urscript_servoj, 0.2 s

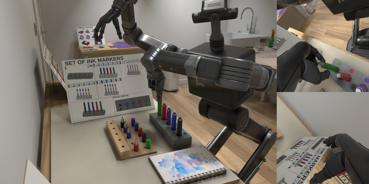R joints 141 62 -74 97 -87 107 -145, 450 -339 372, 0 0 -100, 100 0 0, 96, tips 15 -12 123, 21 106 124, 4 106 125, -13 107 122, -28 104 102. L joints 119 17 -93 95 139 -73 -64, 375 -52 139, 0 1 -100, 74 68 0, 12, tips 15 -28 124, 15 -66 125, 6 -43 73, -10 -40 65, -22 -39 58. Torso joints 150. Base. Camera 1026 709 536, -54 -77 -35, -81 58 -2
servoj([2.4690, 1.0829, -1.2942, 1.6923, -1.5164, 1.8716, -2.5220]) # right
rq_move(0) # right
set_thumb([0.015, -0.012, 0.123]) # right
set_index([0.021, 0.106, 0.124]) # right
set_middle([0.004, 0.106, 0.125]) # right
set_ring([-0.013, 0.107, 0.122]) # right
set_little([-0.028, 0.104, 0.102]) # right
servoj([2.0802, 0.2948, -1.6215, 1.6594, 2.4227, -1.2743, -1.1231]) # left
rq_move(224) # left
set_thumb([0.015, -0.028, 0.124]) # left
set_index([0.015, -0.066, 0.125]) # left
set_middle([0.006, -0.043, 0.073]) # left
set_ring([-0.010, -0.040, 0.065]) # left
set_little([-0.022, -0.039, 0.058]) # left
set_torso([0.150])
set_base([0.000, 0.000, 0.0000])

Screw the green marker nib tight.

servoj([2.4715, 1.0833, -1.2929, 1.6908, -1.5160, 1.8738, -2.5234]) # right
servoj([2.2148, 0.4132, -1.7397, 1.8715, 2.3228, -0.9182, -0.6499]) # left
rq_move(223) # left
set_index([0.015, -0.065, 0.125]) # left
set_middle([0.006, -0.044, 0.075]) # left
set_ring([-0.010, -0.040, 0.066]) # left
set_little([-0.021, -0.039, 0.060]) # left
set_base([0.000, 0.000, -0.0001])
